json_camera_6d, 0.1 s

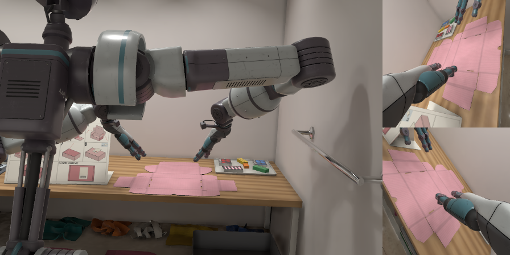R 107 154 1536, 19 98 9, -36 -2 93, 59, tips 89 108 107, 47 181 115, 8 194 120. L -310 136 1589, -27 94 18, -64 -3 -77, 59, tips 89 -108 107, 47 -180 115, 8 -194 120. Base. Camera 1329, 3 -98 -17
{"right": {"position": [0.107, 0.154, 1.536], "rotation": [-0.914, 0.208, -0.347, -0.358, -0.017, 0.933], "gripper": 0.059, "thumb": [0.089, 0.108, 0.107], "index": [0.047, 0.181, 0.115], "middle": [0.008, 0.194, 0.120]}, "left": {"position": [-0.310, 0.136, 1.589], "rotation": [0.723, 0.326, -0.609, -0.636, -0.033, -0.771], "gripper": 0.059, "thumb": [0.089, -0.108, 0.107], "index": [0.047, -0.180, 0.115], "middle": [0.008, -0.194, 0.120]}, "base": [0.000, 0.000, 0.000]}

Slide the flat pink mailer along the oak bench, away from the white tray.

{"right": {"position": [0.088, 0.162, 1.535], "rotation": [-0.893, 0.231, -0.385, -0.395, 0.005, 0.919], "gripper": 0.059, "thumb": [0.089, 0.108, 0.107], "index": [0.047, 0.180, 0.114], "middle": [0.008, 0.194, 0.120]}, "left": {"position": [-0.316, 0.143, 1.581], "rotation": [0.671, 0.336, -0.661, -0.682, -0.070, -0.728], "gripper": 0.059, "thumb": [0.089, -0.108, 0.107], "index": [0.047, -0.180, 0.115], "middle": [0.007, -0.194, 0.120]}, "base": [0.000, 0.000, 0.000]}
